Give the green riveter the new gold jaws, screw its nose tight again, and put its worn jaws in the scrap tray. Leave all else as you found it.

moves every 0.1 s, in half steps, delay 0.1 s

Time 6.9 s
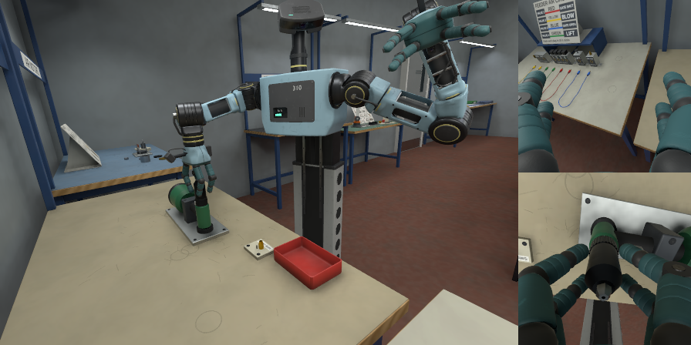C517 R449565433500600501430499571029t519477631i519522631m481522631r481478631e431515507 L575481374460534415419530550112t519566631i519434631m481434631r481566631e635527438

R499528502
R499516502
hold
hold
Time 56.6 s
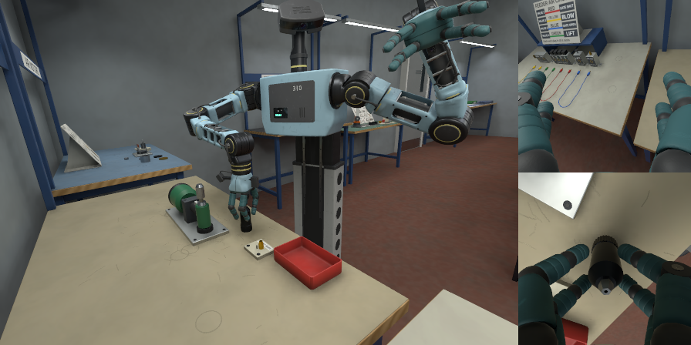C517 R482586435500600500551500586029t519477631i519522631m481523630r481478630e439517497 L575481374460534415419530550112t519566631i519434631m481434631r481566631e635527438

R499442502500630500500
R499442502502632500500
R499442502502632500500
R500442502502632500500e499486496
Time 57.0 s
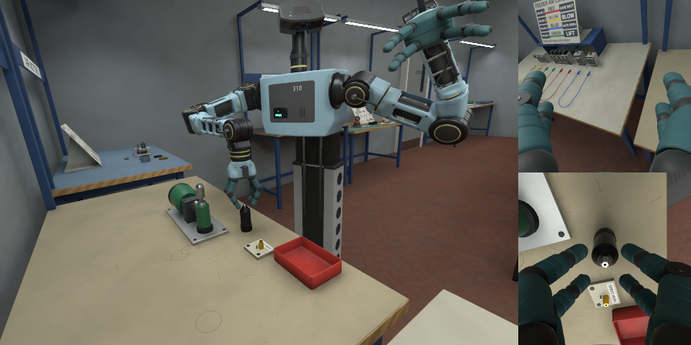C517 R482575435500600500597500524032t519476631i519524631m481524631r481476631e437516498 L575481374460534415419530550112t519566631i519434631m481434631r481566631e635527438

R500442502500632500500
R500442502500632500500
R497442503500632500500
R493442504500632500500
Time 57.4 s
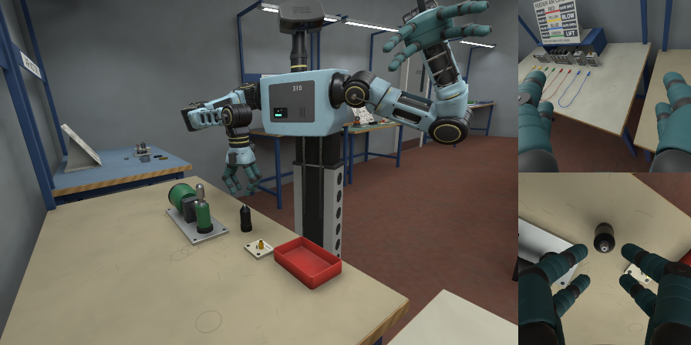C517 R482565435500600500585500447032t519476631i519524631m481524631r481476631e437514498 L575481374460534415419530550112t519566631i519434631m481434631r481566631e635527438

R484444504502632500500
R479448505502632500500e496488501
R468454505500632500500e491486506
R458462506500632502500e483476514
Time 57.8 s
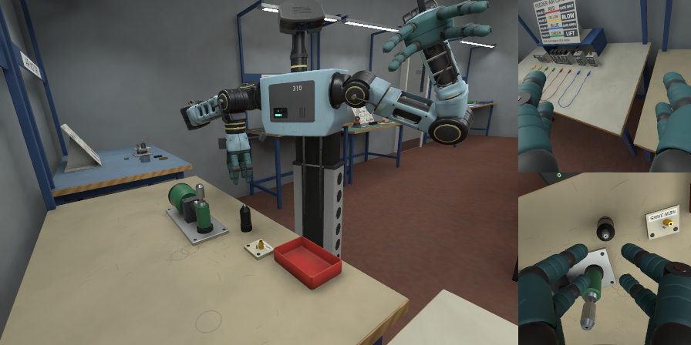C517 R480555435500600500521500402032t519476631i519524631m481524631r481476631e437512498 L575481374460534415419530550112t519566631i519434631m481434631r481566631e635527438

R450472505500632500500e478470520
R446482506500632500500e480476519
R444490507500632500500
R442496507500632502500
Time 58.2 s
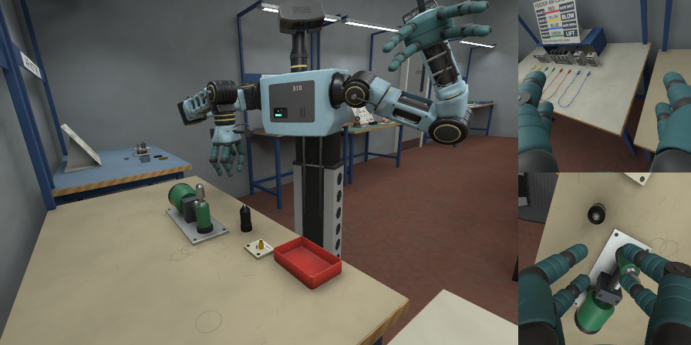C517 R472550436500600500444500417032t519476631i519524631m481524631r481476631e433508501 L575481374460534415419530550112t519566631i519434631m481434631r481566631e635527438

R442500507500632502500
R442504507500630502500
R446508506500626500500
R450512505500620500500e490506519
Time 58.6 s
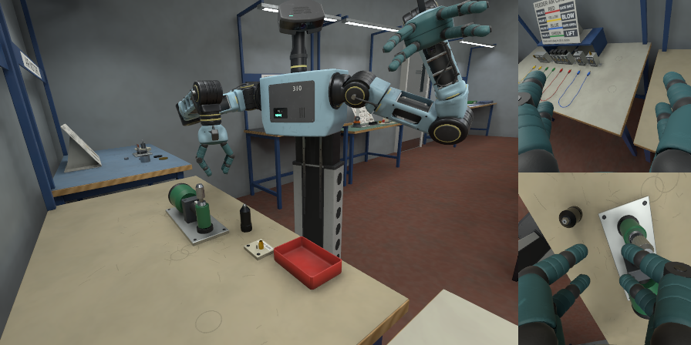C517 R463550436500600500404500472032t519476631i519524631m481524631r481476631e431509505 L575481374460534415419530550112t519566631i519434631m481434631r481566631e635527438

R458518506500612500500
R466524506500598502500
R479538505500570502500
R488548503499542502500
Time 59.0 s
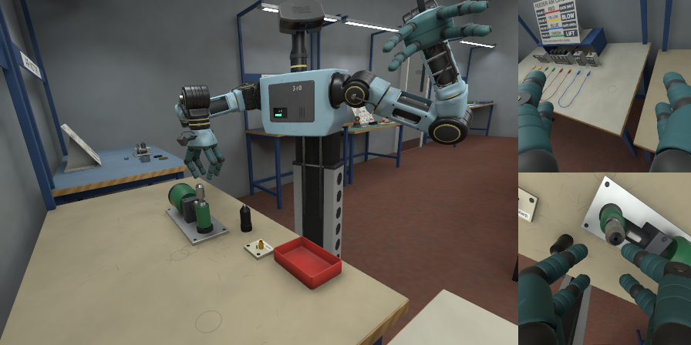C517 R454553437501600501413500549032t519476631i519524631m481524631r481476631e429511508 L575481374460534415419530550112t519566631i519434631m481434631r481566631e635527438

R497550503
R499540502
R501524504
R501510504500500500500
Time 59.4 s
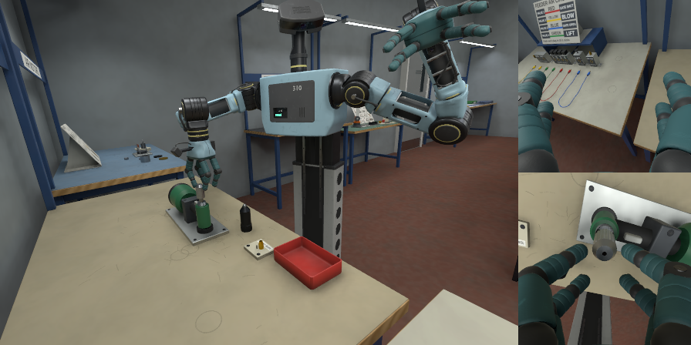C517 R452560437500600500423500564032t519476631i519524631m481524631r481476631e429515509 L575481374460534415419530550112t519566631i519434631m481434631r481566631e635527438

hold
hold
R499500502
Rt500507500i500494500m500495500r500506500
Rt500504499i500496499m500496499r500504499
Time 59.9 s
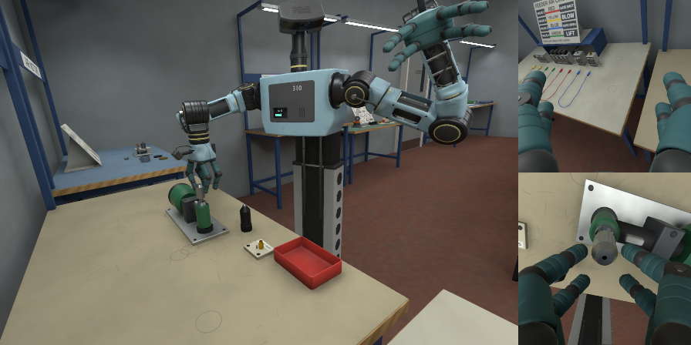C517 R452562437500600500423500564032t519476631i519524631m481524631r481476631e430516509 L575481374460534415419530550112t519566631i519434631m481434631r481566631e635527438

R499498502500498500500t500512496i500482494m500482494r500518494
Rt500505500i500495500m500496500r500504500
Rt500498501i500503502m500499502r500502502
R499498502500498500500i500503501m500501503r500499503
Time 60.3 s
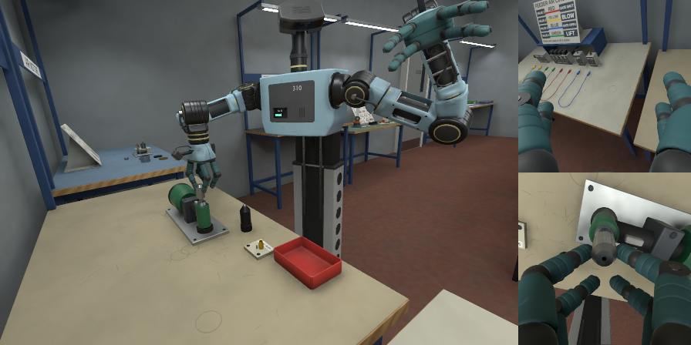C517 R452562437500600501423500564020t519482631i519518631m481514629r481486629e430516509 L575481374460534415419530550112t519566631i519434631m481434631r481566631e635527438

Rm500498501r500502501
R499500502500496500500t500513495i500482493m500485493r500515493
R499500504498494500500t500524489i500467483m500471483r500529483
R499500504498488500500t500529484i500460474m500466475r500534474
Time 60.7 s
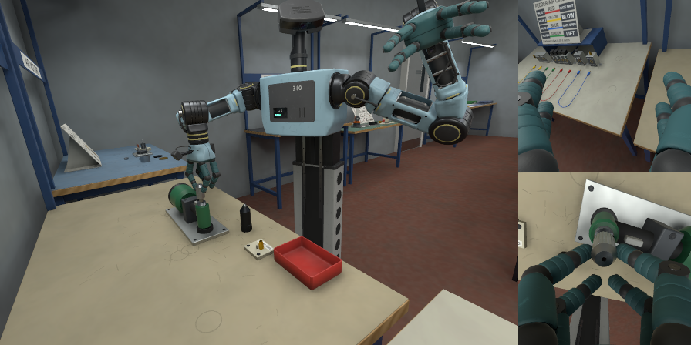C517 R452563437500600501422500562018t519483630i519517630m481507628r481493628e430515509 L575481374460534415419530550112t519566631i519434631m481434631r481566631e635527438

R497498505500482500500t500527486i500461475m500473481r500527480
R495498505500468500500t500527486
R492498508500452500500i500461474
R490498509500434498500
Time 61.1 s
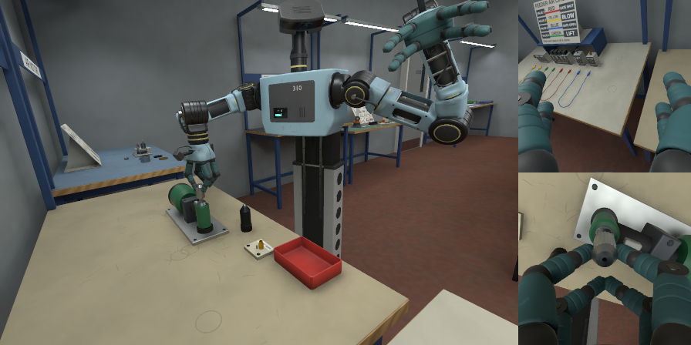C517 R452563437500600501414499551016t519484630i519516630m481505626r481495626e429515510 L575481374460534415419530550112t519566631i519434631m481434631r481566631e635527438

R485498508500416498500e492484508
R483498506500394498500
R478498503498374500500
R477498497498360500500
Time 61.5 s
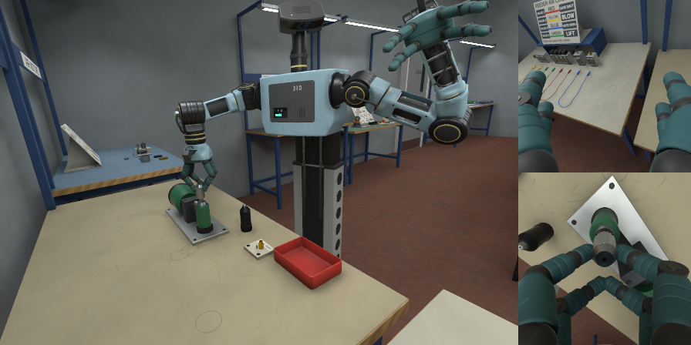C517 R449563438500600501400500500016t519484630i519516630m481505626r481495626e428513511 L575481374460534415419530550112t519566631i519434631m481434631r481566631e635527438

R478498493500356500500
R479498488500354500500
R484498485500354500500e503484487
R488498482500354498500e505482485
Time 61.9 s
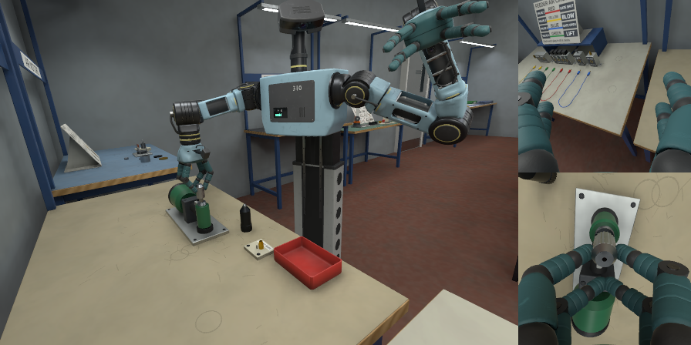C517 R445563436500600500435500424016t519484630i519516630m481505626r481495626e428512511 L575481374460534415419530550112t519566631i519434631m481434631r481566631e635527438

R493498479500354498500
R497498480500354498500
R503498479498354500500
R508498482498354500500
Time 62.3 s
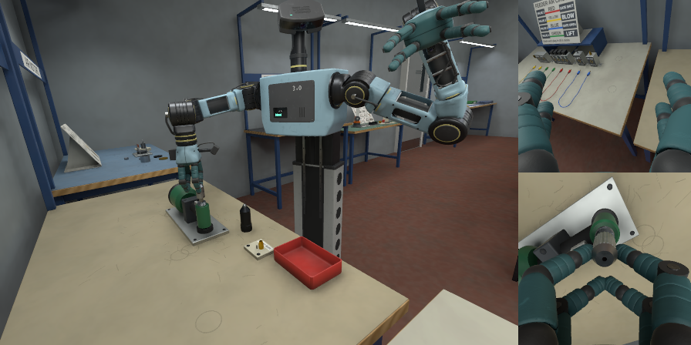C517 R444563432501600500518500402016t519484630i519516630m481505626r481495626e429509508 L575481374460534415419530550112t519566631i519434631m481434631r481566631e635527438

R512498483498354500500e511488477
R517498486500354500500e510484481
R521498491500356500500
R521498495500356500500
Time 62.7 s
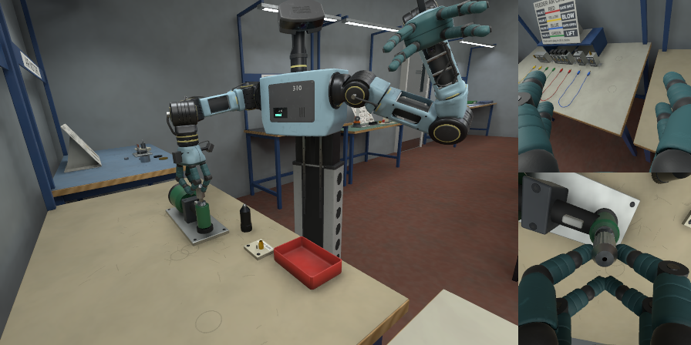C517 R447562429500600500587500451016t519484630i519516630m481505626r481495626e431508504 L575481374460534415419530550112t519566631i519434631m481434631r481566631e635527438

R523498501500354500500
R524498507500354500500
R521498512500354500500
R520498516500354500500e497492503
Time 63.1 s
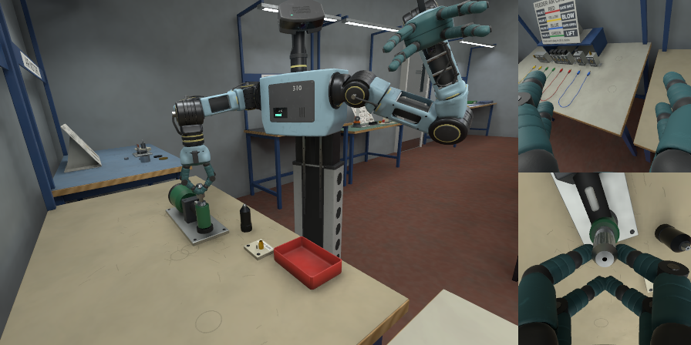C517 R451562429500600501593500536016t519484630i519516630m481505626r481495626e432507503 L575481374460534415419530550112t519566631i519434631m481434631r481566631e635527438

R517498521500354498500e492490510
R512496524500354498500e491492512
R507498523500364498500e490494517
R502498518500404500500
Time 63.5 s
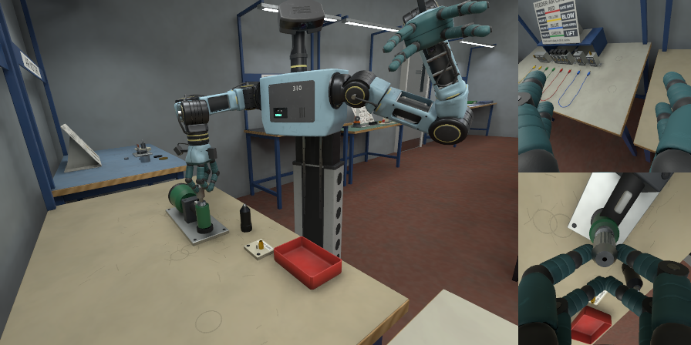C517 R454562431500600500531499595016t519484630i519516630m481505626r481495626e430506504 L575481374460534415419530550112t519566631i519434631m481434631r481566631e635527438

hold
R499498506500484500500
hold
hold
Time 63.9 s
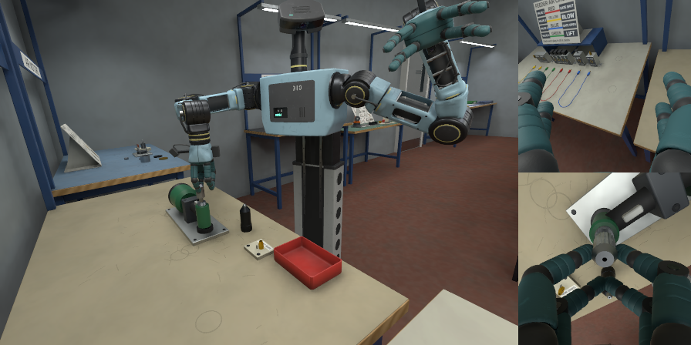C517 R454562433500600501500499600016t519484630i519516630m481505626r481495626e430505505 L575481374460534415419530550112t519566631i519434631m481434631r481566631e635527438

R500498502498502500500t500520491i501468482m500479486r500521486
R500498502500504500500t500507498i500488496m500492496r500508496
R500498502500508500500t500499500i500501500m500501500r500499500
R500498500500514500500t500497500i500503500m500503500r500497500
R500498498500530500500t500497500i500504500m500504500r500496500
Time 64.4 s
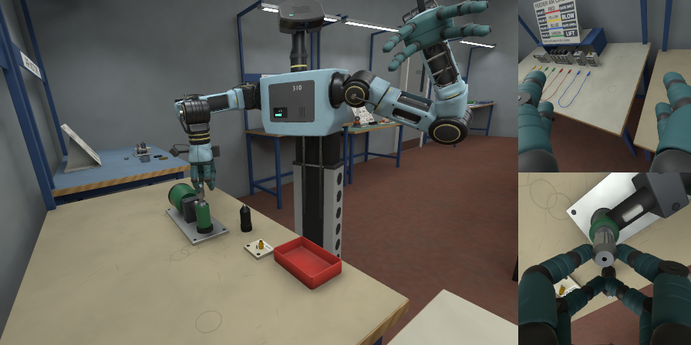C517 R454562433500600500501500600018t519483630i519517630m481506627r481495627e430505505 L575481374460534415419530550112t519566631i519434631m481434631r481566631e635527438

R499500494500554500500
R495500489500588500500m500503501r500497501
R491500486498616500500m500508502r500491502
R486498485499634502500t500499500i500501500m500510503r500490503e507500488
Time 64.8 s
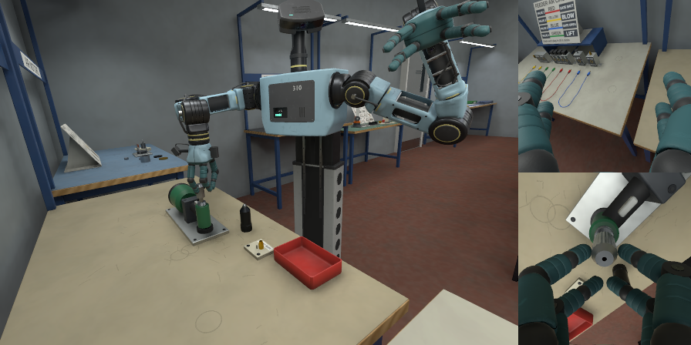C517 R454562432500600501531499595025t519480630i519521631m481510627r481490627e430506504 L575481374460534415419530550112t519566631i519434631m481434631r481566631e635527438

R485498487500642502500t500498501m500509503r500490503e506500492
R481498490500644500500m500507502e506500490
R478498495500644500500r500496501e502502500
R476500502500642500500
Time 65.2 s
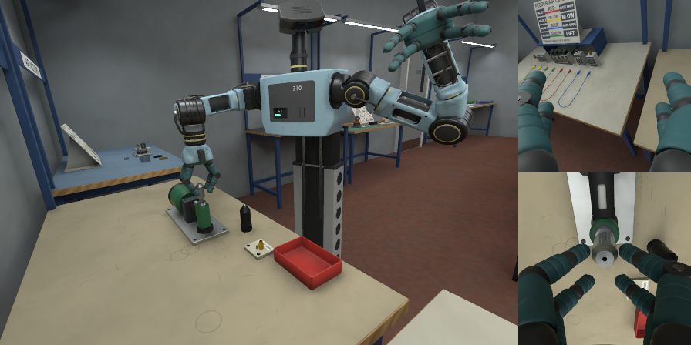C517 R451562429500600501591500541028t519478631i519522631m481520630r481480630e432506503 L575481374460534415419530550112t519566631i519434631m481434631r481566631e635527438

R477500505500642500500
R478500511500642500500
R481498515500644502500
R484498518500644502500e491506516
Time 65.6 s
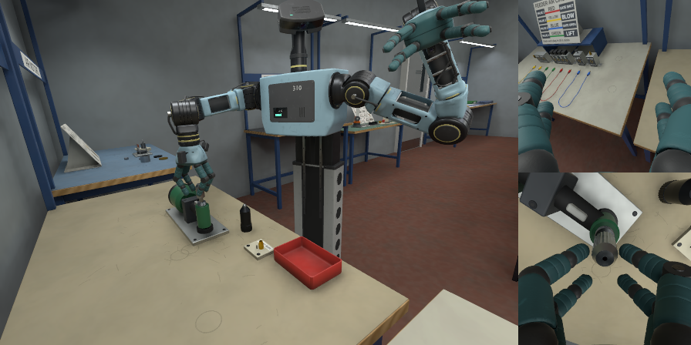C517 R447562429500600500591500458028t519478631i519522631m481522631r481478631e431508504 L575481374460534415419530550112t519566631i519434631m481434631r481566631e635527438

R487498522500644500500e490502517
R491500525500644500500e488504521
R496500526500642500500e490506519
R500500527500642500500
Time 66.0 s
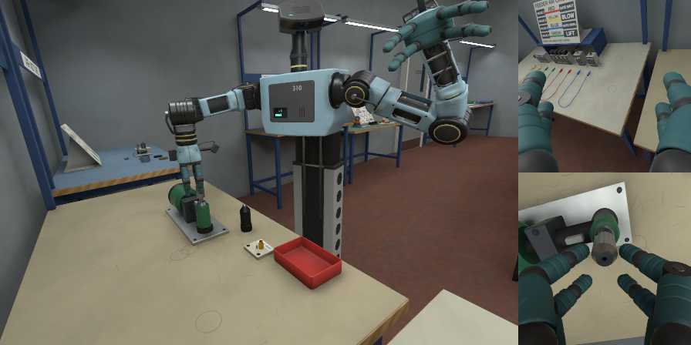C517 R445562432500600500526500403028t519478631i519522631m481522631r481478631e429509507 L575481374460534415419530550112t519566631i519434631m481434631r481566631e635527438

R506500525500644500500
R509498522500644500500
R515498519500644500500
R518500516500642500500e499512506
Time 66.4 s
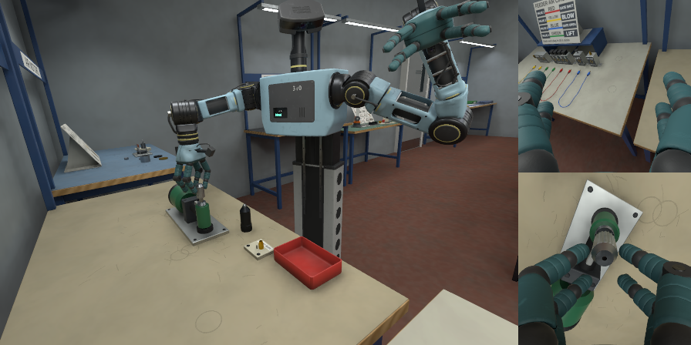C517 R445562436500600500443500418028t519478631i519522631m481522631r481478631e428511510 L575481374460534415419530550112t519566631i519434631m481434631r481566631e635527438

R522500513500644500500e500508502
R523500509500644500500e503508497
R523498503500644500500e506512492
R522498497500642500500e509512488
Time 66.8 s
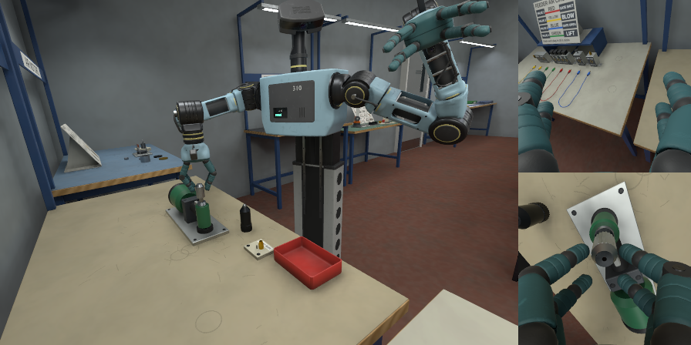C517 R449562438500600500400500491028t519478631i519522631m481522631r481478631e428513511 L575481374460534415419530550112t519566631i519434631m481434631r481566631e635527438

R519498494500634500500
R513500495500596500500
hold
R502500501500516500500
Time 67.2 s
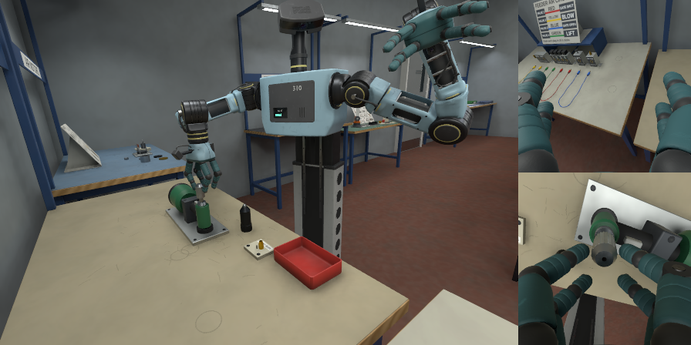C517 R452562437500600500419500559028t519478631i519522631m481522631r481478631e429515509 L575481374460534415419530550112t519566631i519434631m481434631r481566631e635527438

hold
hold
R499498502500498500500t500505500i500496500m500495500r500504500
Rm500491500
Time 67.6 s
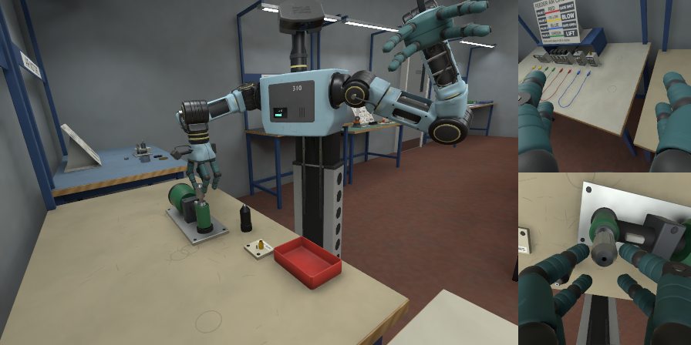C517 R452562436500600500428500569028t519478631i519522631m481522631r481478631e430515509 L575481374460534415419530550112t519566631i519434631m481434631r481566631e635527438

R499498504500496500500t500505500i500496500m500496500r500504500
R499498504500496500500t499500500i500496501m500496501r500504501
R499500504500494500500i500501500m500497500r500504500
R499500504500488500500r500504500
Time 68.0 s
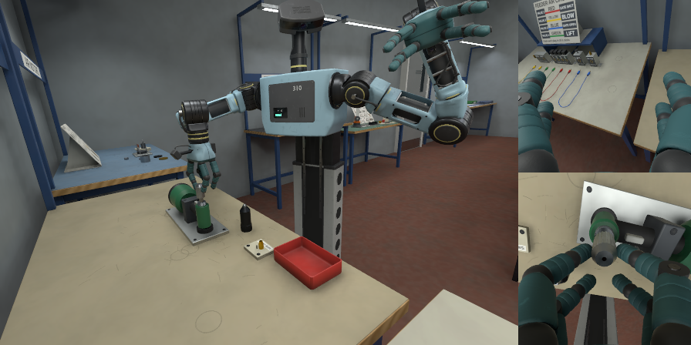C517 R452562436500600501426500568022t518481632i519519631m481516631r481483631e430515509 L575481374460534415419530550112t519566631i519434631m481434631r481566631e635527438

R497500505498472500500t500508498i500492497m500493497r500507497
R494498508498450500500t501513496i500482494m500486494r500514494
R488498509500416500500t501516493i500476490m500481490r500519490
R482498510500386500500t500515494m500486493r500514493
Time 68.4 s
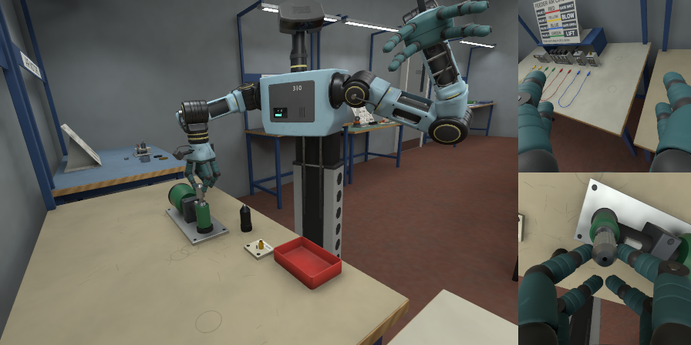C517 R452562437500600500414500551018t519483631i519517631m481506628r481493628e429515510 L575481374460534415419530550112t519566631i519434631m481434631r481566631e635527438

R477498507500366498500t500516494i500477490m500488494r500512494e492484508
R476498502500358498500e492480508
R477498497500356500500e496480499
R478498493500356500500e499486496
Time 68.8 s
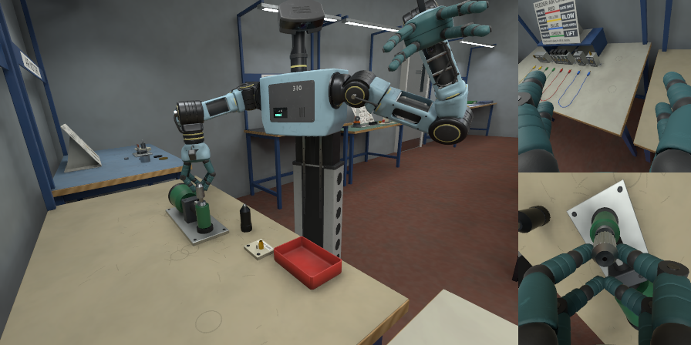C517 R448562438500600500401500485017t519484631i519517631m481505627r481494627e428513511 L575481374460534415419530550112t519566631i519434631m481434631r481566631e635527438

R481498488500356500500e502488491
R484498483500356498500e505488487
R490498482500356498500e507488484
R493498479498356499500e508488482
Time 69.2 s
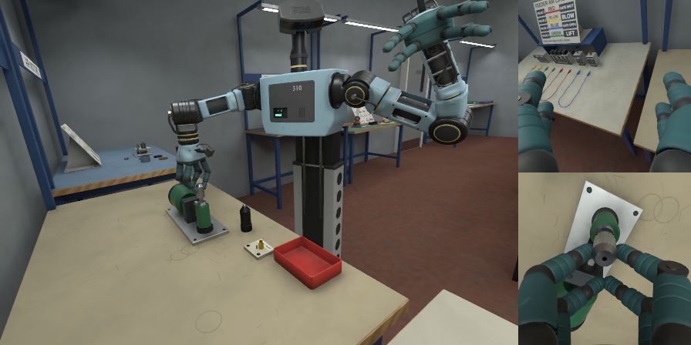C517 R445562435500600501457501410017t519484631i519517631m481505627r481494627e428510510 L575481374460534415419530550112t519566631i519434631m481434631r481566631e635527438

R499498480498356500500
R506498480498356500500
R510498481500356500500
R515498484500356500500
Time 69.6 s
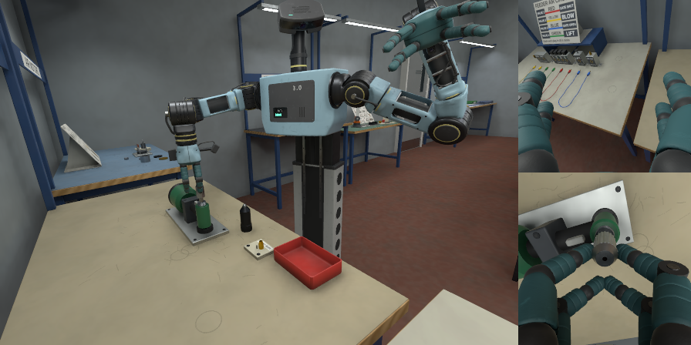C517 R445562431500600500542500409017t519484631i519517631m481505627r481494627e429509507 L575481374460534415419530550112t519566631i519434631m481434631r481566631e635527438

R518498488500356500500i501477490e510490481
R521498491498356500500i501477490e507488486
R522498497498356499500t499515494i501477490
R523498503500356498500i501477490
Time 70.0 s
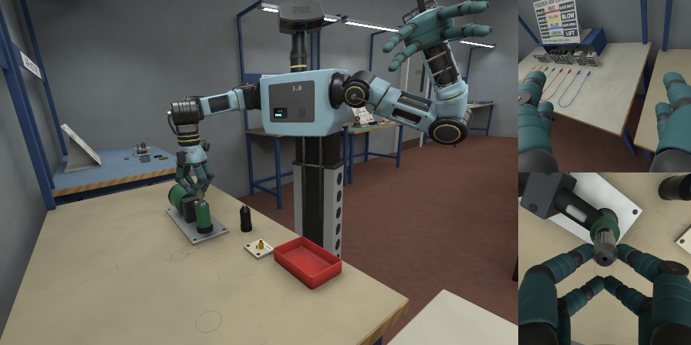C517 R448562428500600500596500474017t519484631i519517631m481505627r481494627e431507503 L575481374460534415419530550112t519566631i519434631m481434631r481566631e635527438

R522498507500356500500i502477490
R521498512500356500500i502476490
R520498516500356500500i502476490e497492503
R517498519500358500500i502476490e494490508
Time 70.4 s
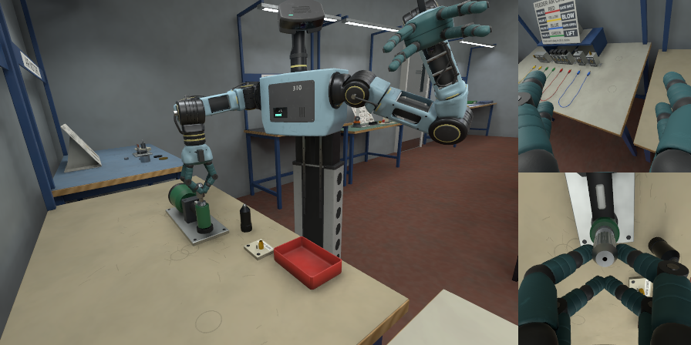C517 R452562429500600500582500557017t518484631i519517631m481505627r481494627e432507503 L575481374460534415419530550112t519566631i519434631m481434631r481566631e635527438

R511498522500358500500i502476489e492490510
R507498523500364498500i502477489e490494517
R503498520500404498500i502476489
R501498512500450500500i502476489
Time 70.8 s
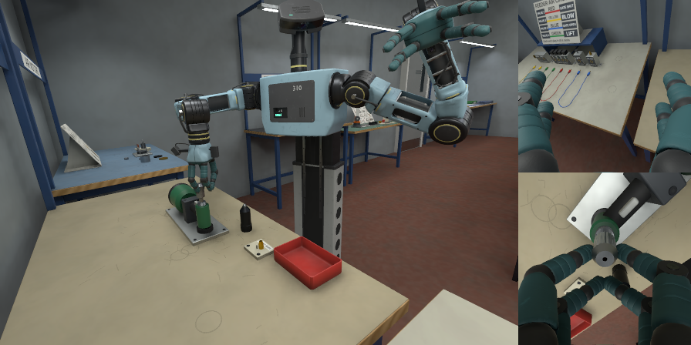C517 R454562432500600500513500599017t518484631i519517631m481505627r481494627e430505505 L575481374460534415419530550112t519566631i519434631m481434631r481566631e635527438

Ri502477489
Ri502477489
Ri502476489
Ri502477489
Ri502477489
Rt500508497i501488495m500494497r500506497
R500498502500502500500t500499500i500500501m500499500r500499500
R500498502500506500500t500498500i500502500m500502500r500498500
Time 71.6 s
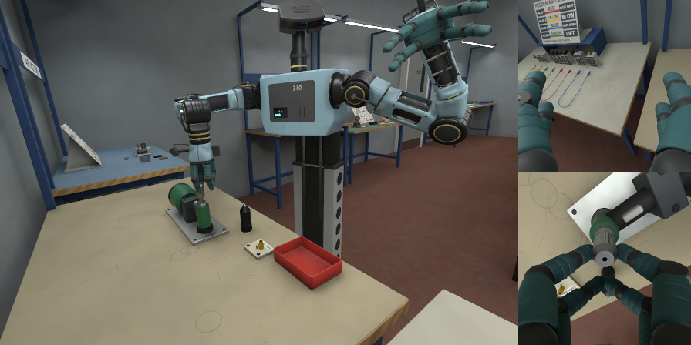C517 R454562433500600500500500600017t518483631i519517631m481505627r481494627e430505506 L575481374460534415419530550112t519566631i519434631m481434631r481566631e635527438

R500498502500510500500t500496500i500504500m500504500r500496500
R500500500500522500500t500495500i500506499m500510501r500492501
R499500496500540500500t500495500i500504500m500512503r500490503
R496500491498570500500t500499500i500501500m500511503r500490503
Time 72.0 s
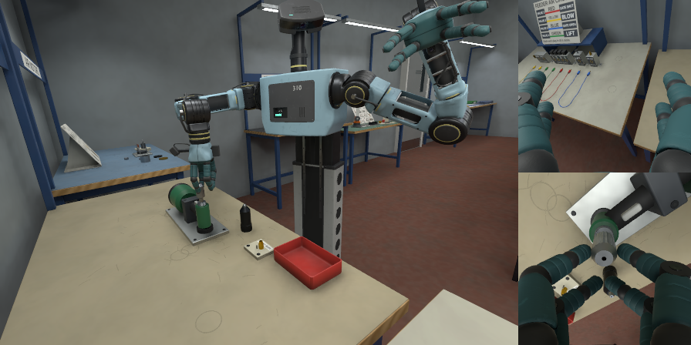C517 R454562433500600501506499600026t518479631i519521631m481510628r481489628e430505505 L575481374460534415419530550112t519566631i519434631m481434631r481566631e635527438

R493498487498604500500m500508502r500493502
R488500484500628500500m500505501r500495501
R486500485500638500500e508502490
R483498488500642500500e506496490
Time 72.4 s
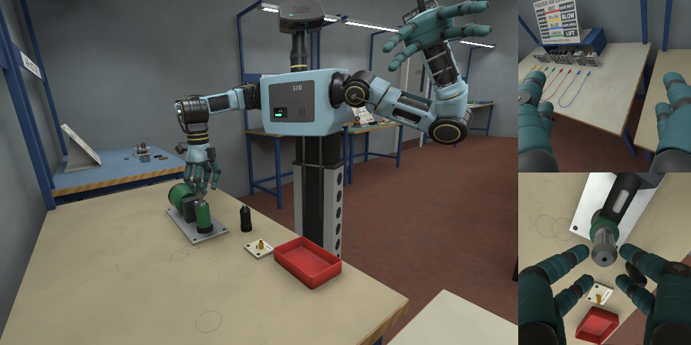C517 R453562430500600500557500582029t518478631i519522631m481521631r481479631e431506504 L575481374460534415419530550112t519566631i519434631m481434631r481566631e635527438

R480498494500642500500
R477498499500644500500m500501500
R476500503500644502500
R475500508500644502500
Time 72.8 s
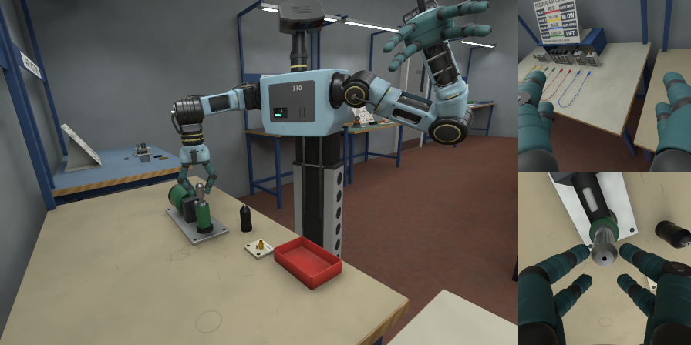C517 R450562428500600500598499521028t518478631i519522631m481522631r481478631e431506503 L575481374460534415419530550112t519566631i519434631m481434631r481566631e635527438

R478500511500642502500e494506512
R481498517498642500500e491502512
R486498520498642500500
R489498523500644500500
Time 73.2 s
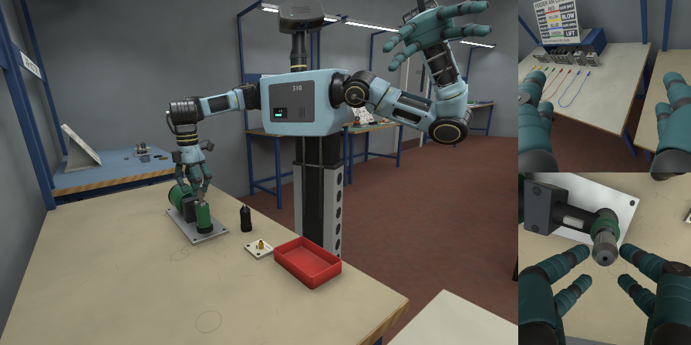C517 R446562430500600500572500431028t518478631i519522631m481522631r481478631e431508505 L575481374460534415419530550112t519566631i519434631m481434631r481566631e635527438

R494500526500644500500
R498500525500644500500e490508521
R504500526500644500500e490506521
R508498525500644500500
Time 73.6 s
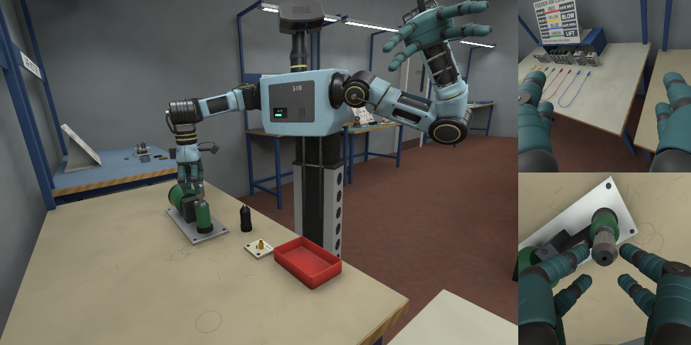C517 R444562433500600500504500400028t518478631i519522631m481522631r481478631e429509508 L575481374460534415419530550112t519566631i519434631m481434631r481566631e635527438

R513498522500644500500
R517498519500642500500
R520500514500642500500
R521500510500644500500e502510500
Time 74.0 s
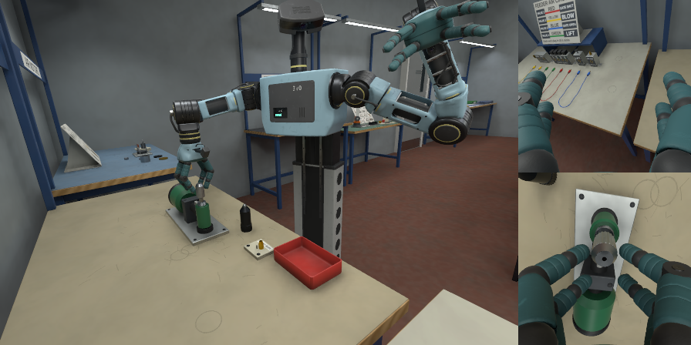C517 R446562436500600500426500432028t518478631i519522631m481522631r481478631e428511511 L575481374460534415419530550112t519566631i519434631m481434631r481566631e635527438

R524500505500644500500e505508495
R523498501500644500500e506508492
R522498497500642500500e509512488
R517500494500616500500
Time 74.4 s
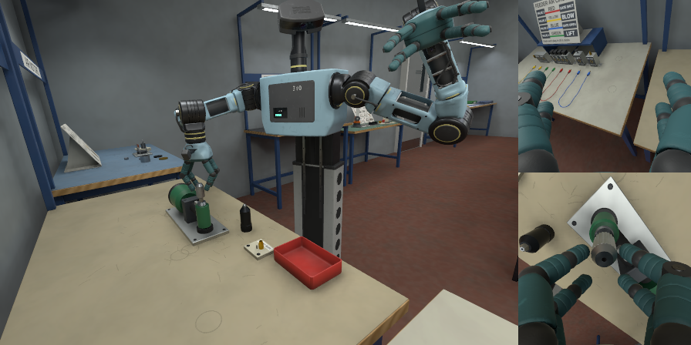C517 R450562438500600500401500512028t518478631i519522631m481522631r481478631e428513511 L575481374460534415419530550112t519566631i519434631m481434631r481566631e635527438

R509500496500572500500
hold
hold
hold
